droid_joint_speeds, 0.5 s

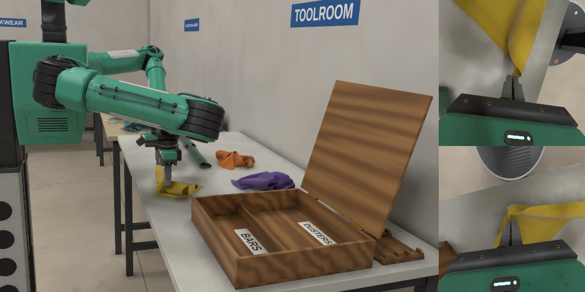R joints 80 30 -104 124 71 -79 99, 401 -67 901, 1 0 -100, 2 100 0, 2. L joints 98 35 -126 128 -105 62 2, 403 144 904, 0 0 -100, -100 4 0, 3. Torso joints 695. Base. Camera 175 -1433 1378, 28 93 -24, 96 -28 4

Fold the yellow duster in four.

[-0.10, -0.02, -0.07, 0.03, -0.14, 0.02, 0.09, 1.00, -0.09, -0.03, -0.07, 0.03, -0.18, -0.04, 0.14, 1.00, 0.000, 0.000, 0.000, 0.000]
